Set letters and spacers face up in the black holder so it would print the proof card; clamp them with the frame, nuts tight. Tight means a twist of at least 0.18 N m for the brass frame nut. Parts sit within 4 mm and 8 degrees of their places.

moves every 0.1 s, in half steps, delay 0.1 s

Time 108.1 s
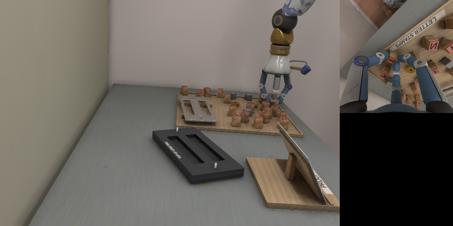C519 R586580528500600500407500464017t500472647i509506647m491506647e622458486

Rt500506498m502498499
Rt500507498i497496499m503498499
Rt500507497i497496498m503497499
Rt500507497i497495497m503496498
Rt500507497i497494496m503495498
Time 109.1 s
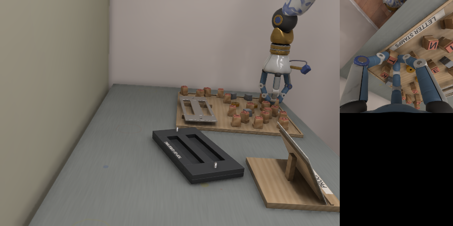C519 R586579528500600500407500464014t500473646i508505646m492505647e623457486

R497458497
R486456486
R472464469
R445478443
R422490421500498500500
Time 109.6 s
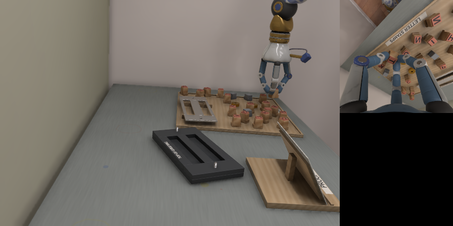C519 R580569522500600500407500464014t500473646i508505646m492505647e624454479

R410498408
R405500403
R405500403
R403500403
R404500401
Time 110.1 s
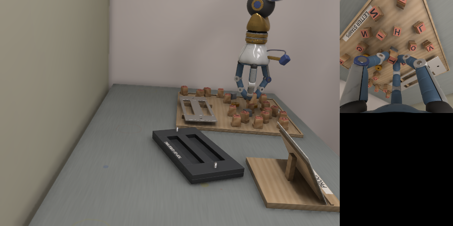C519 R555569496501600501407501463014t500473646i508505646m492505647e613456470

R404500401
R405500403499498502500
R403500403
R403500403
R403500403
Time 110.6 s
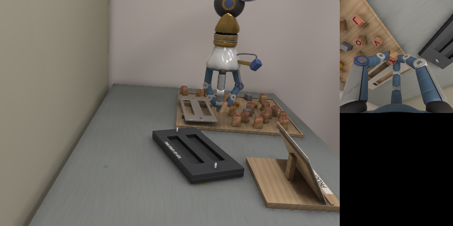C519 R530569470500600500407501463014t500473646i508505646m492505647e599465460

R405502403499498502500
R407502404
R414502414
R427502425
R446502446
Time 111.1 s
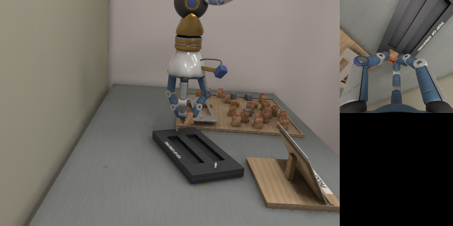C519 R507569446500600500408501462014t500473646i508505646m492505647e584483450

R466502467
R484502485
R493502495
R498500499
hold
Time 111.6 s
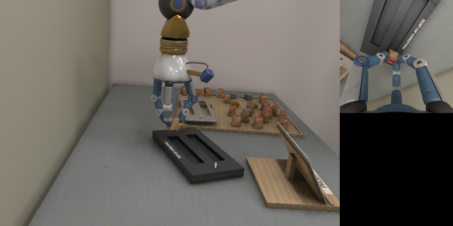C519 R502570441500600500408500462014t500473646i508505646m492505647e581488447

hold
hold
hold
R504500501502500501500
R506500502503500503500
R506506502505502504500
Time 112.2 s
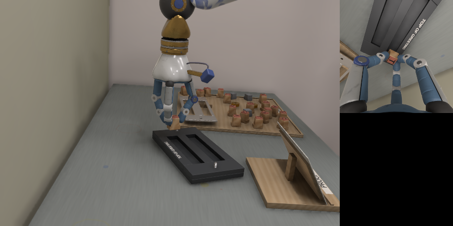C519 R503570441499600501408499462014t500473646i508505646m492505647e582487447

R505512504505502504500
R503518503
R502522501
R500526500
R500524500
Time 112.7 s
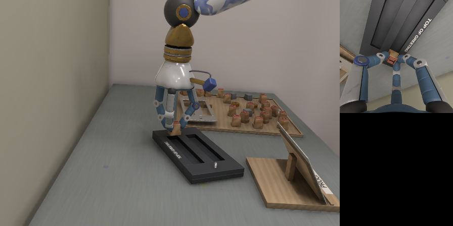C519 R503575442497600503407498463014t500473646i508505646m492505647e582487446

R499518502
R499512504
R499508504
R499502504
hold
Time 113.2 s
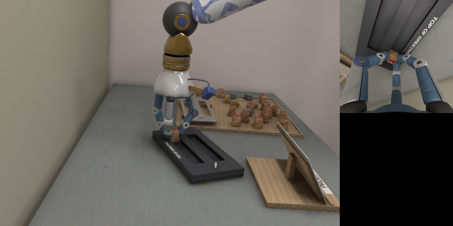C519 R503578443497600503407498463014t500473646i508505646m492505647e581488446

hold
hold
Rt500490500i506503500m494503500
Rt500486499i508505499m492505499
Rt500482499i508505499
Rt500495500i504502500m496502500
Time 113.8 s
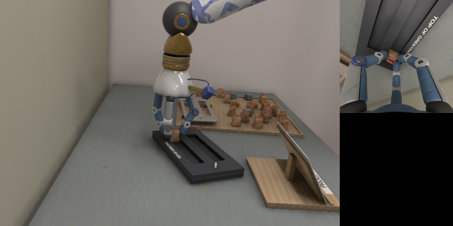C519 R503578443497600503407498463028t500463646i513508645m488508646e581488447

Rt500504501i499499501m501499501
Rt500508501i497498502m503498501
Ri496498501
Rt500503500
Rm501499500
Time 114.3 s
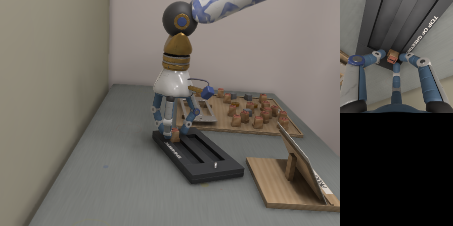C519 R503578443497600503407498463028t500465647i513508647m487508647e581488447

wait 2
R502498501
R502492501
R500482500
R501474503500498500500
R511472509501490498500
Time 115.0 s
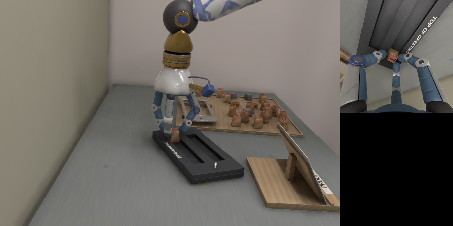C519 R503576443497600503407498463025t500466646i512507646m488507647e582487447

R529476520501478498500
R558484538501458498500
R584492553499436497500
R603496565500422496500
R610498570500418496500
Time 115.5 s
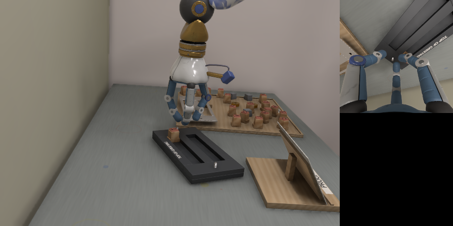C519 R517572452497600502427499431025t500466646i512507646m488507647e593471456

R612498571500416496500
R613498574500414496500
R611500573500414496500
R611500573500416496500
R609498572500416496500
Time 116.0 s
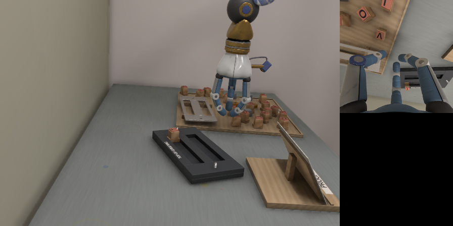C519 R546572471498600501496501400025t500466646i512507646m488507647e612457469

R608498569500418496500
R596502562499426497500
R580504552499438497500
R556504538499454497500
R534504522499472497500
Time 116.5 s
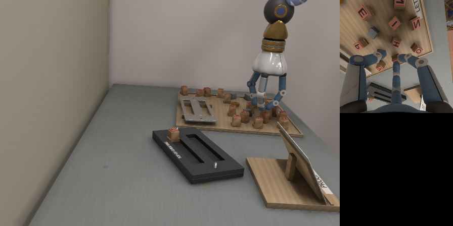C519 R571572488499600500558501418025t500466646i512507646m488507647e628451476

R517504511501486498500
hold
R502500501500500500500
R500500500
hold
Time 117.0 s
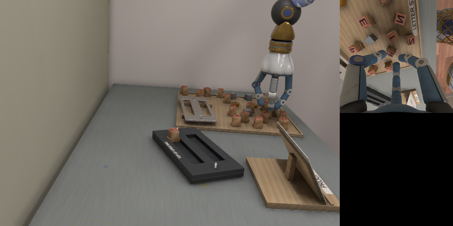C519 R574573490500600500565500424025t500466646i512507646m488507647e629451477

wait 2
R497502501
R495508502
R495516502500502500500
R497524501
R497526501e480510503
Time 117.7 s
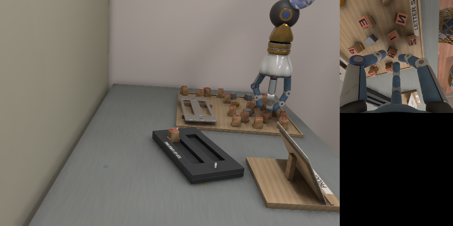C519 R573575490500600500564500424025t500466646i512507646m488507647e626453479

R500526500
R500518500
R502508501
R500502500
hold
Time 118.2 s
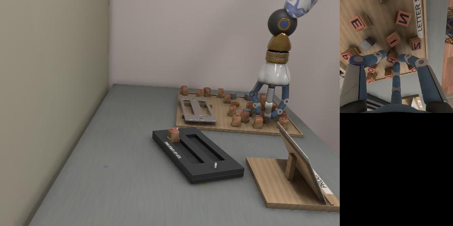C519 R573580490500600500564500424025t500466646i512507646m488507647e623454479

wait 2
Rt500507500i497498500m503498500
hold
Rt500506500
Rt500503500
Rt500504500i498498500m502498499
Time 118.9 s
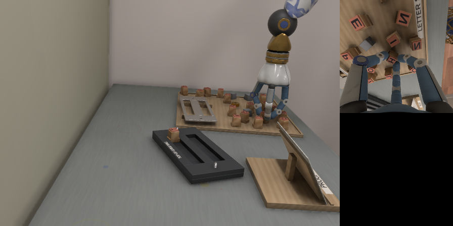C519 R573580490500600500564500424017t500472647i509506647m491506647e623454479

Rt500506500i497498500m503498499
Rt500507499i497497500m504497498
Rt500507498i496496499
Rt500507496i496495497m504496497
Rt500507495i497494496m504494497
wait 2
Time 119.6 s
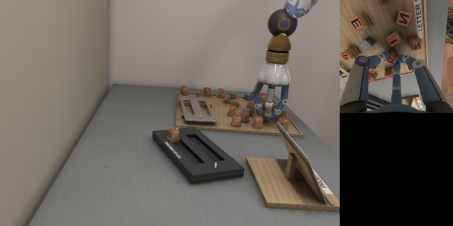C519 R573580490500600500564500424014t500474646i508505647m492505646e623454479

R500494500
R500486500
R500470500
R498458499500502500500
R489454491500510500500
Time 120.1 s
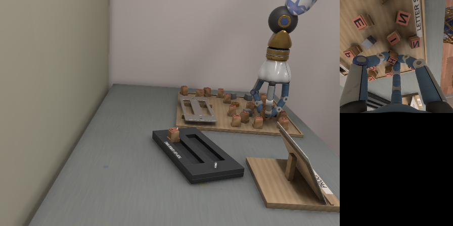C519 R573576490500600500564500423014t500473645i508505646m493505646e627452477

R472460478500522500500
R444476458501544498500
R419490439501564498500
R403498426500576500500
R396500421500582500500
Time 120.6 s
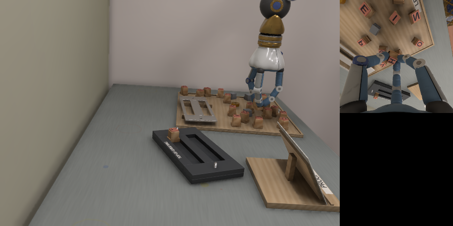C519 R560569480500600501532500405014t500473645i508505646m493505646e619454471

R394500421500584500500
R392502420500584500500
R393500418501586503500
R395500419501586503500
R396500421501584503500
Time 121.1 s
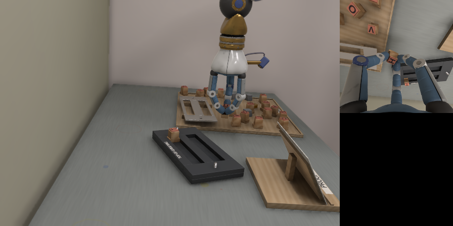C519 R532569458501600500457501410014t500473645i508505646m493505646e599465459

R397502424500582500500
R407502430499574502500
R422502443501562503500
R445502460501544503500
R464504477499528502500
